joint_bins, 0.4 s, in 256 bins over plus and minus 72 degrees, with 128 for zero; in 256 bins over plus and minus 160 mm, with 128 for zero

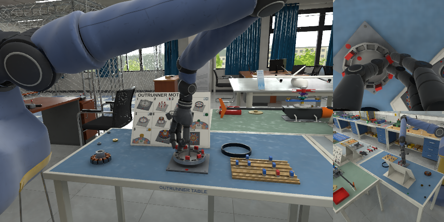R joints 21 106 -40 127 -59 8 89, 441 -591 64, 6 16 -99, 86 50 13, 0, tips 0 -10 176, 15 13 179, -15 5 176. Torso joints 656. Base. Camera -493 -601 441, 97 6 -23, 6 -100 -4

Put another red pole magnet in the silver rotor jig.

128 128 127 128 129 127 128 0 128 128 128 128 128 128 128 128 128 128 128 128 128
